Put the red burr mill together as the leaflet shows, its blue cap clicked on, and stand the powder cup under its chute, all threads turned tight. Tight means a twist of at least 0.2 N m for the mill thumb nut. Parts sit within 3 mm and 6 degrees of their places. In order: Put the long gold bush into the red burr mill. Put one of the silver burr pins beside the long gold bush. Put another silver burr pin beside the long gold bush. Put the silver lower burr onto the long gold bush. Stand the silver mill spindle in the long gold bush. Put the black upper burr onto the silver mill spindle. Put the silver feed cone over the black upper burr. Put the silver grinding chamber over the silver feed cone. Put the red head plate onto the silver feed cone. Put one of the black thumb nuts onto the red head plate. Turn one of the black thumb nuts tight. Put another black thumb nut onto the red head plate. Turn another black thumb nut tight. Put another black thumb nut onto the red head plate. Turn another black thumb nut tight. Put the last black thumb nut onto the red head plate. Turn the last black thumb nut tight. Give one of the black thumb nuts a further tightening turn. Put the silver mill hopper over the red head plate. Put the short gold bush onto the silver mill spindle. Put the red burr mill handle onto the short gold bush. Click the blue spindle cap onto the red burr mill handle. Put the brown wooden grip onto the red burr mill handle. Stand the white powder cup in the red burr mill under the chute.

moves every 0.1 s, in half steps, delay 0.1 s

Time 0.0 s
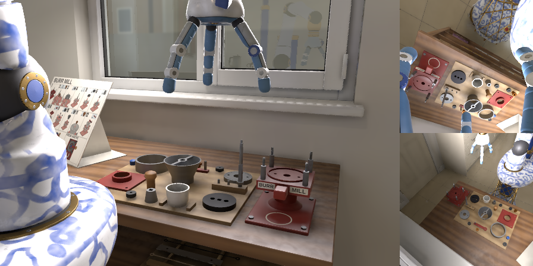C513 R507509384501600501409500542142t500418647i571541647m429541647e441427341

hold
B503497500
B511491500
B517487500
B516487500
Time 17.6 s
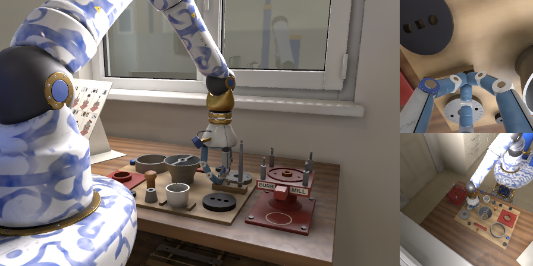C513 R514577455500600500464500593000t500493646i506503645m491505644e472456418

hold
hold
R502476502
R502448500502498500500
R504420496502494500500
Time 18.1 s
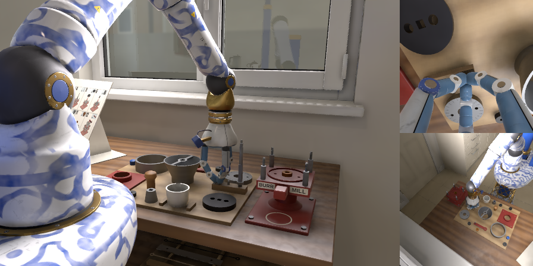C513 R515572455501600501463499593000t500493646i506504645m490505644e471453416

R509402489500488500500
R519396480498476500500e482454453
R532400467498466500500e492460450
R551416454500460500500
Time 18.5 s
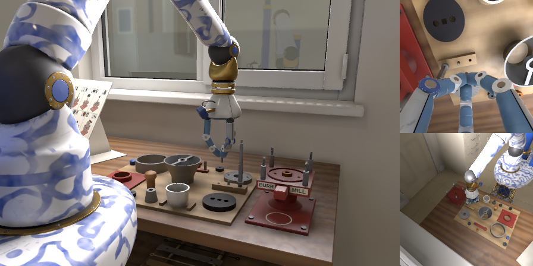C513 R517553452501600501452500588000t500493646i506504645m490505644e468443405

R568434442500458502500
R583462439498456502500
R594490442498456500500
R598516450500458500500
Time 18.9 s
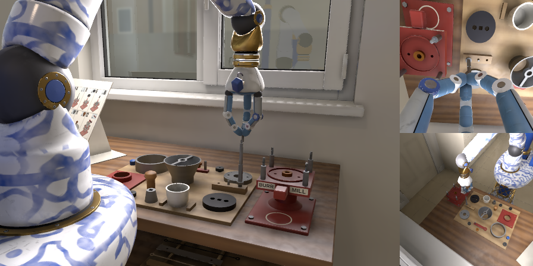C513 R533541439500600501427500568000t500493646i506504645m490505644e476441398

R597532458500460498500
R594550468500464498500i487491491
R581558480500472498500
R555556490502484498500e547544514
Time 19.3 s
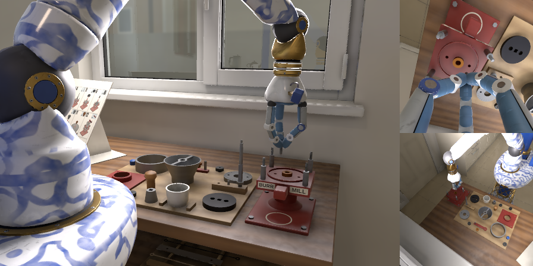C513 R553549431500600500411500545000t500493646i506503645m490505644e491451398

R530546496502494498500
R512526499
R504510500
hold
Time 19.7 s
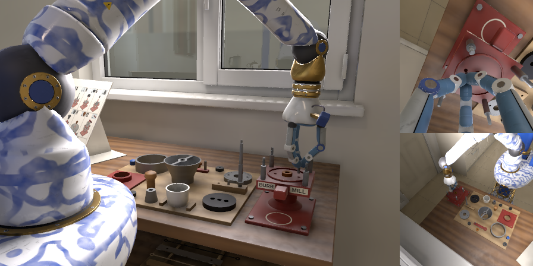C513 R560557430500600500408500540000t500493646i506503645m490505644e495455400

hold
hold
hold
R498502500
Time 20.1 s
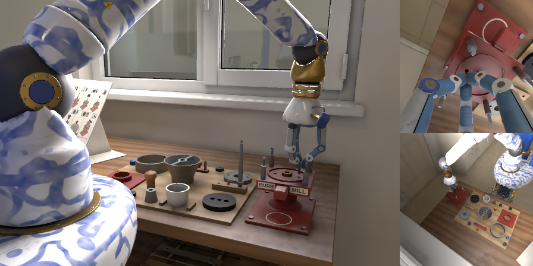C513 R560557430501600500408501540000t500493646i507503645m490505644e495455400

R498506500
R498508502t500508495i489498494m508494495
R500510500t500506497i491500496m506495497
R500510500i490498495m505495497
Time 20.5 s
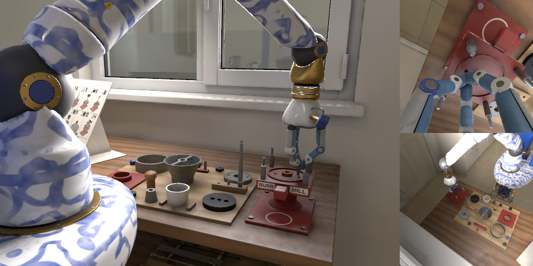C513 R559558430501600500408501540000t500495645i507500645m490505644e495456400

R500510500m506495496
R498512500t500506497m508495496
R500512500t500506497i490495494m507498497
R500510500t500508496i488494493m508497496
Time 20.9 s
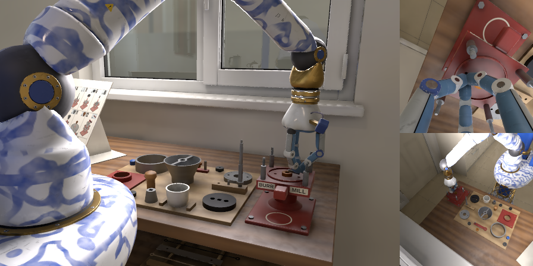C513 R559561430501600500408501540000t500495645i506503645m491503643e496457401

R500506500t500501501i498499501m499502503
Rm499502503
Rt500500499i498499499m499502501
Rt500505497i492495495m505498497
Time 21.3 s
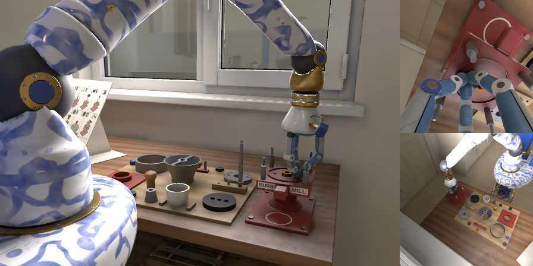C513 R559562430501600500408501540001t500494647i508504648m490505646e496457401

Rt500502498i495498496m501500498
Rt500503499i495497497m502499499
R500496500i496498498m501500500
R500488500t500497500i500500499m498501501
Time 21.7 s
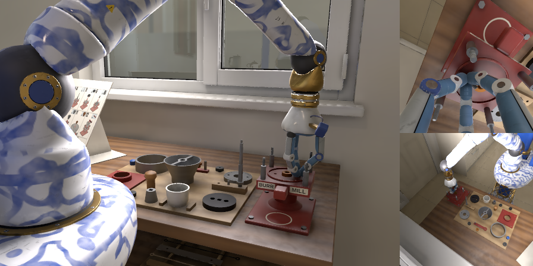C513 R559562430501600500408501540000t500494646i507504646m491505645e496457401

R500480500t500489501i507504500m494504502
R500474500t500486500i511506500m491505501
R500474500t500488500
R500474500t500494500
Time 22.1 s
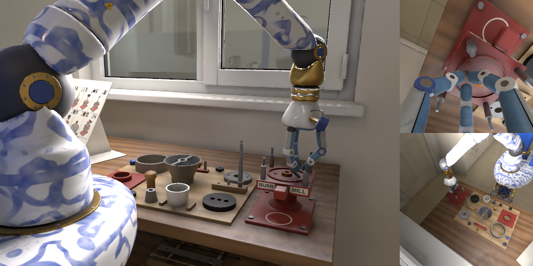C513 R559557430501600501408501540021t500481646i516509646m484509646e495455400

R500478500
R500488500
hold
hold
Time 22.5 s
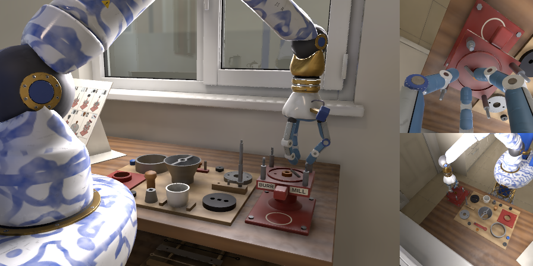C513 R559554430501600500408501540026t500479647i518510647m482510646e494454399

R492506505485500487500t500502500i498499500m502499500
R487510509470502472500t500504499i495497498m504498499
R483510515463502463500t500502500i498499500m501500500
R485510513461502459500t500503499i496498499m503498499
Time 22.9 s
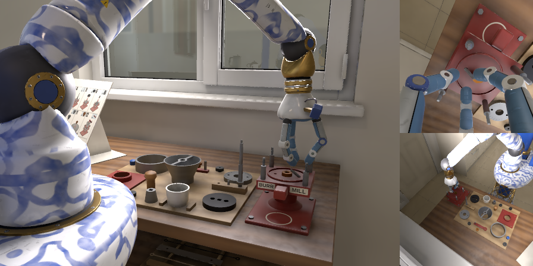C513 R558555431513598487410518540021t500482646i516509646m484509646e485454408

R487512513461502461500t500506498i492496497m508496497
R487510515465502467500t500499501i501501501m500500501
R493506511478500478500t500498501
hold
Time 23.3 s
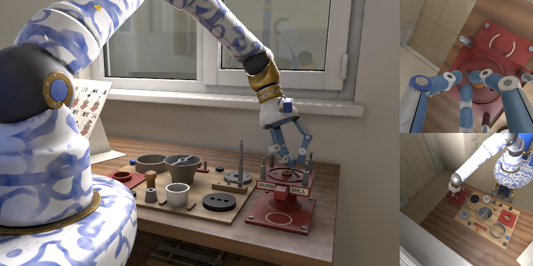C513 R556557434536586463419548533014t500484646i512507645m487507645e473461422

hold
Ri501500500
Rt500503500i498498500m502499500
R500502498t500503499i496497498m504498498
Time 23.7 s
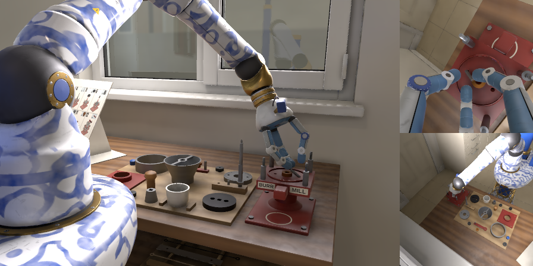C513 R556557434538584462420551532020t500482647i516509647m485509647e473461422

R502506498502500498500t500502500i498499500m502499500
R502508498t500502499i497498498m503498498
R502508498502498498500t500505498i494497497m506496497
R502508496504498498500t500500501i500500501m499500501
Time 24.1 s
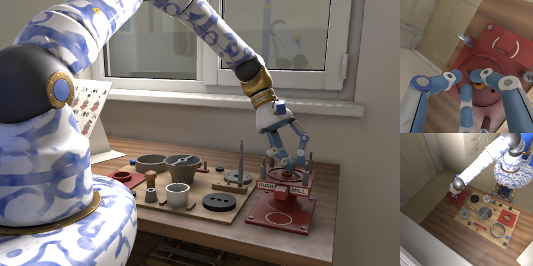C513 R556559433539584463420551532013t500485646i513507646m488507645e473462423

R502508496m498501502
R502508498502498498500t500497501i503502502
R502508498502498498500t500499500
hold
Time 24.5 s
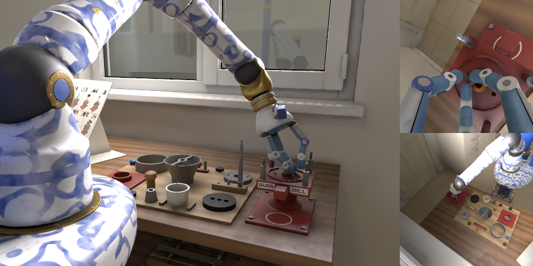C513 R556561433541584465421552532014t500485647i513507647m487507647e473461423

hold
hold
Rt500503500i499499500m502499500
Rt500503499i496498498m505497498
Rt500506497i492495496m509495495
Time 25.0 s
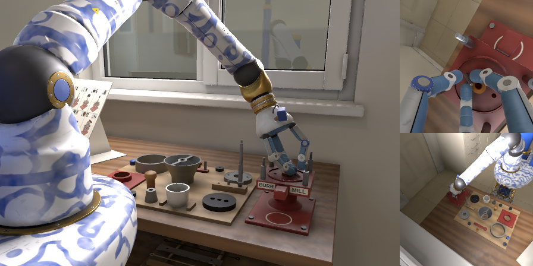C513 R557561432541584465421552532011t500487646i512506646m488507647e473461423

Rt500506497i491496496m509495495
Ri494497497m506497497
hold
Rt500499501i499501500m500501500
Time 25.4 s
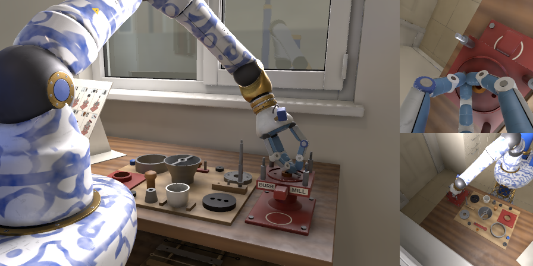C513 R556561432541584465421552532001t500491644i508503644m493503644e473461423

Rt500498501i500501501m500501501
hold
Rt500503499i496499498m504498498
Ri495498498m505498498
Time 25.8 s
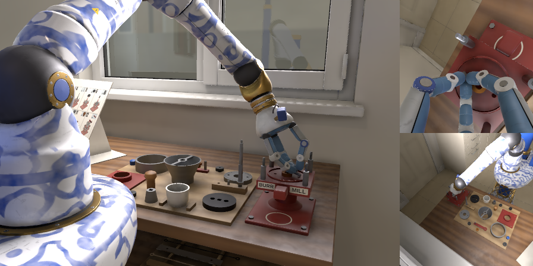C513 R556561432541584465421552532001t500490645i507503644m493503644e473461423

hold
Rt500500501i499500500m501500500
Rt500499500i500501500m500501500
hold
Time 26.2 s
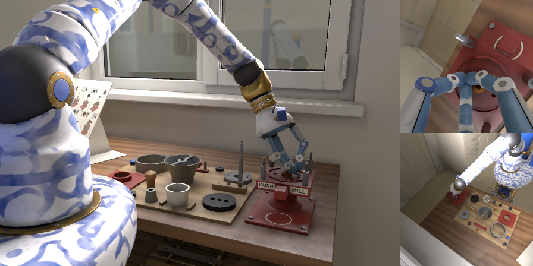C513 R556561432541584465421552532002t500490645i508503645m493503645e473461423

Rt500499501i502503502m497503502
Rm497503503
Ri502503503m497503503
hold
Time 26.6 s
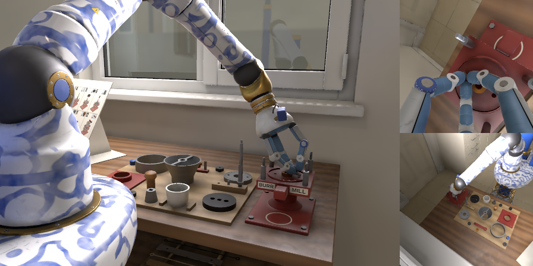C513 R556561432541584465421552532007t500489646i510505647m490506647e473461423

Ri501502501m500501500
Ri500501500
hold
Rm501500499
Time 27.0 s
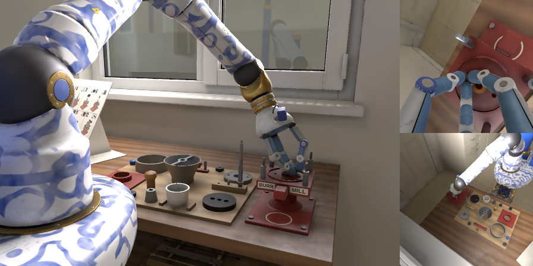C513 R557561432541584465421552532007t500489646i510506647m489506647e473461423

Rt500501500i498500500m503499499
Rt500505500i495497500m505497500
hold
Rt500505500i499500499m500500499
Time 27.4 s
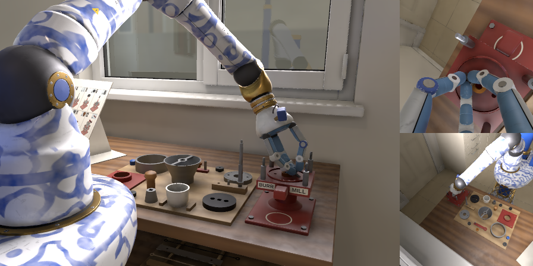C513 R556561432541584465421552532002t500493647i509504648m491504648e473461423

Rt500501499i495498497m504498497
Rt500502498i493497496m506497496
Rt500502498m507497497
hold
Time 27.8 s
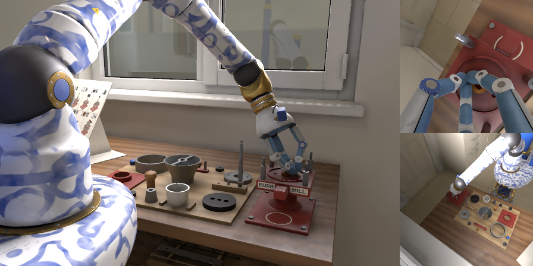C513 R556561432541584465421552532001t500493646i508503647m492504647e473461423

Rt500502499
Rm505498498
R502500500502500506500
R504498498507500511500
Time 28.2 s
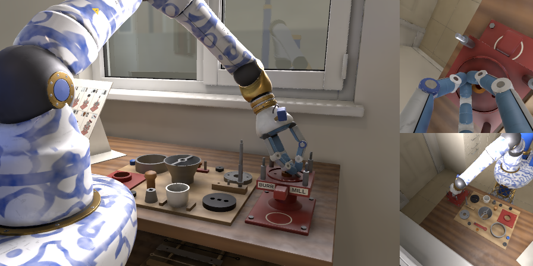C513 R557561432539586466419549533000t500493646i508503647m492503647e474461422

R506496496511500517500
R506496496514500521500e536486469
R508496495514500525500
R508496497516500527500
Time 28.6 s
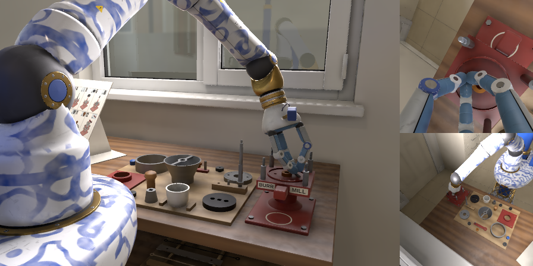C513 R557560432527593473414535536000t500493646i507503647m493504647e481458416

R508496495516500527500
R508498495516500527500
R508498495516500527500
R509498493518500527500
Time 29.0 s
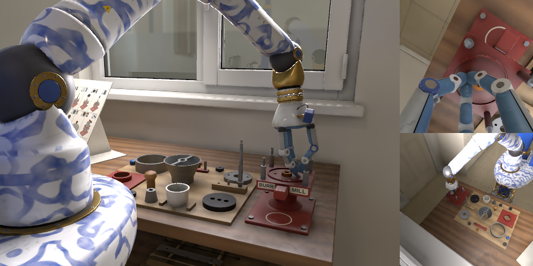C513 R559560431508598484409514538000t500493646i507504647m493504647e492458408

R509498493518500527500
R510498495516500525500
R508500495514502523500
R506502494514502523500
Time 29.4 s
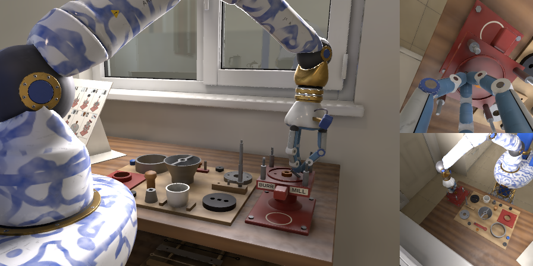C513 R560560430490599496408493539000t500493646i507504647m493504647e501462401

R506502496512500519500
R506502498509500515500
R504500500507500509500
hold
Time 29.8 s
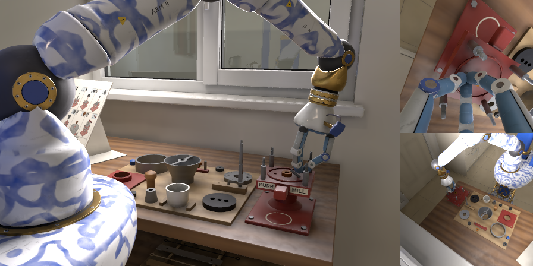C513 R561560430479598502410480538000t500493646i507504647m493504647e507466397

hold
hold
R496498500499500492500
R492494501497500482500t500500499i497499498m502499498
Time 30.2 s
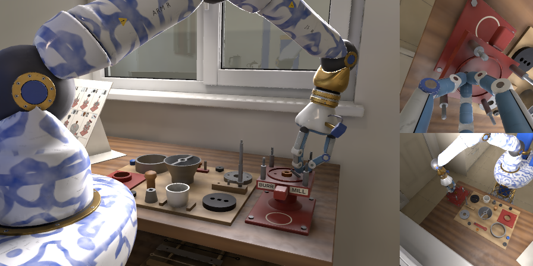C513 R561560430481598503409481538000t500493646i507504647m493504647e506465397

R490492503496500480500t500494500i503503499m496503499
R490492503498500480500t500489501i508505500m492505500
R492494503498500480500i509506501m491506501
R492492503496500480500i507504501
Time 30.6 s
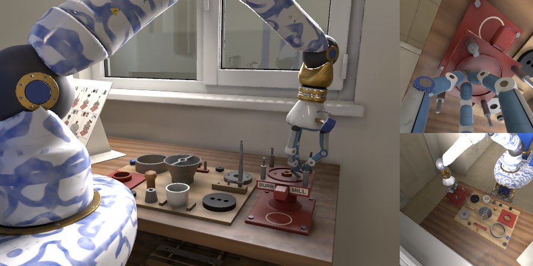C513 R559559430496600501408496538015t500483647i513507646m487508646e498457399

R494494502497500488500i504502500
hold
hold
hold
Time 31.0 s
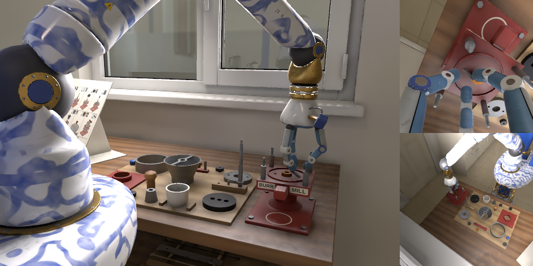C513 R559558431501600500408501538022t500482647i516509646m483510647e495455399

R490502505490502481500t500504499i498499500m503498499
R481504508483506461500t500506499i496498500m505497499
R473504512478508450500m505497500e401484568
R479504510476510450500t500503500i496498500m504498500e394502583
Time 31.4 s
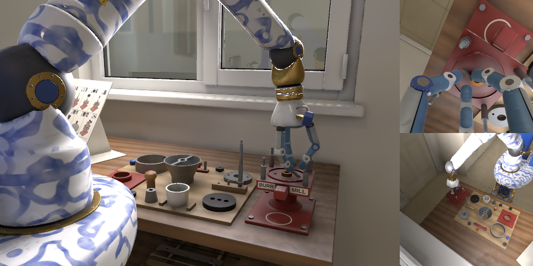C513 R556559432523597490412525540014t500487646i514508647m487508646e483452407

R487508507481508459500t500502500i497498499m502499499
R492512505486504473500t500505498i493496496m506496496
R498510500493502487500t500501500i499499500m501499500
R500502502498500494500t500502499i497498499m504498499
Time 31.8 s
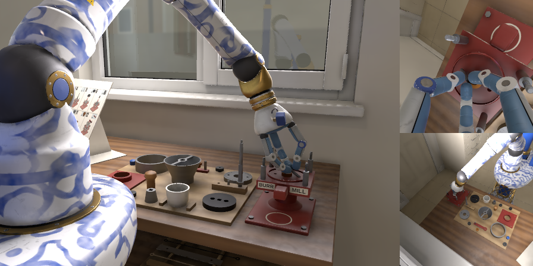C513 R554561433542589480421546540004t500490645i508505644m491505644e471455418

R500500500t500504498i494497497m506496497
Rt500498501i501501501m498501501
Rm497502502
Ri504502503
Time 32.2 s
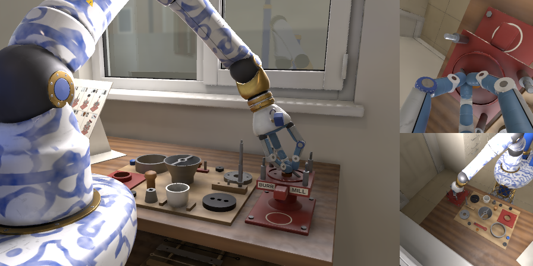C513 R554561433542588479421547540004t500489646i508505645m492505645e470455419

hold
Ri503501502m498501502
R500504500m498502502
R500508500t500503500i500500501m500500501
Rt500505500i497498501m503499501
Rt500505500
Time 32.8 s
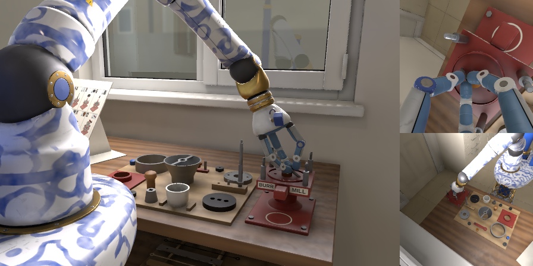C513 R554561433543588480421547540003t500489647i508504646m492503645e470455419

Rt500505500i501501501m499502501
Rt500502499i498500499m502501499
Rt500505497i494497496m506498496
Rm507498496
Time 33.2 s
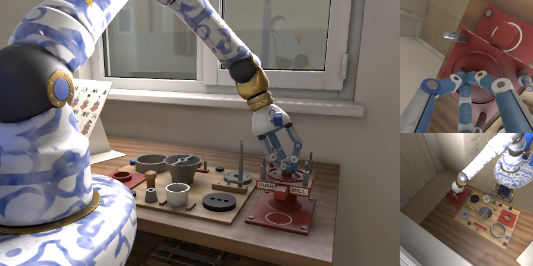C513 R554561433543588480421547540000t500493647i507504646m493503646e470455419

Rm506498497
Rt500503498
hold
R502502498
R504498498
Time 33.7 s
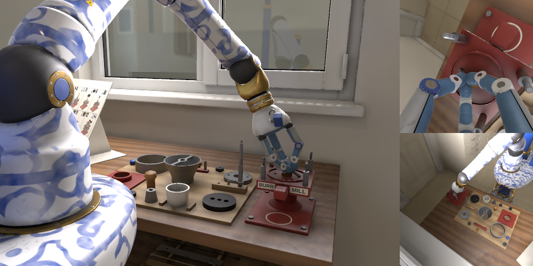C513 R554561433543588479421547540000t500493646i506503645m494502645e470455419

R506496496
R508496495500500502500t500503498i496498498m504498498
R510496495502500504500i495498498
R510496495502500506500t500504498i495497497m505497497
